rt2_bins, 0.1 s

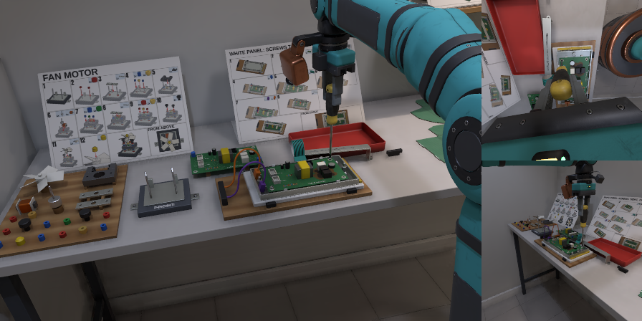R 687 122 216, 2 -2 -100, -92 -39 -1, 31. Camera -210 266 566, 86 9 -50, 5 -100 -8

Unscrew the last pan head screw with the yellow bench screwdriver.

0 128 128 128 128 126 170 254
